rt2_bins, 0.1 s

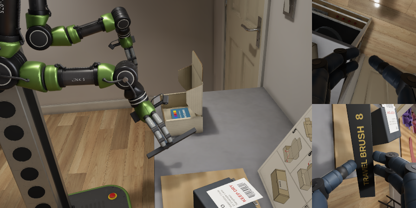R 353 -372 904, 30 -73 -62, -12 -67 73, 23, tips 0 -20 145, 12 20 146, -12 20 146. L 371 252 932, 13 -17 -98, 2 99 -17, 14, tips 0 16 146, 12 -15 147, -12 -16 147. Base. Camera 193 -1073 1423, 18 86 -47, 97 -25 -9

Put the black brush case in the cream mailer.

0 129 132 128 123 125 140 238 128 128 128 128 128 128 128 128 128 128 128 128 128 128 128 227 128 128 128 128 128 128 128 128 128 128 128 128
